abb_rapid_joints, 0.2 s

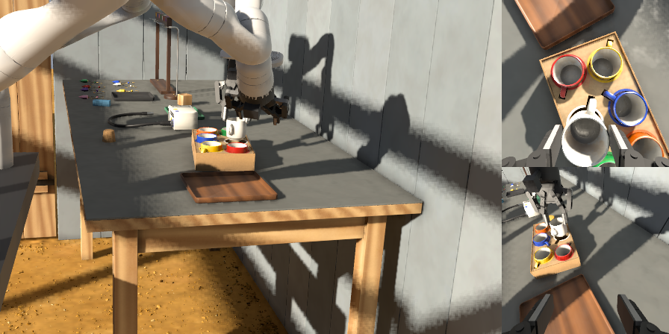R joints -26 52 -50 76 -13 43 71, 690 -119 184, 24 73 -64, 92 -38 -9, 72. L joints -2 64 -35 31 17 93 100, 701 186 121, -12 -23 -97, -90 45 0, 54. Camera 347 -1595 502, 21 94 -28, 98 -20 5
T_ROB_R: MoveAbsJ [-25.9,52.1,-49.6,76.3,-13.4,43.1,71.1], vmax, fine, tool0;
T_ROB_R: g_MoveTo 72.2;
T_ROB_L: MoveAbsJ [-1.7,63.7,-35.3,31.1,16.6,92.9,100.3], vmax, fine, tool0;
T_ROB_L: g_MoveTo 53.9;

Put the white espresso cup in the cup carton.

T_ROB_L: MoveAbsJ [-2.0,63.9,-35.3,32.1,16.6,91.8,100.4], vmax, fine, tool0;
T_ROB_L: g_MoveTo 40.1;
